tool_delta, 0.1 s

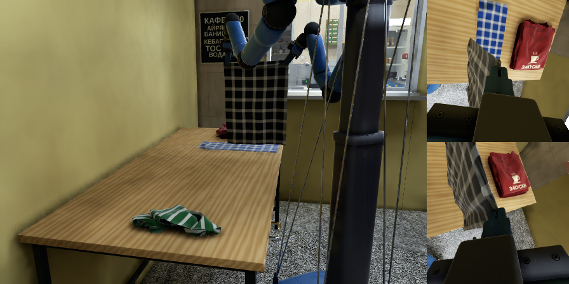R 384 45 1867, -39 67 63, 35 -52 78, 3. L 77 41 1945, -9 93 36, 25 -33 91, 2. Base. Camera 1359, 0 25 97, 100 2 0

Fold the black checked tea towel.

R499501500500500500497 L499501500500500500498 B500500500
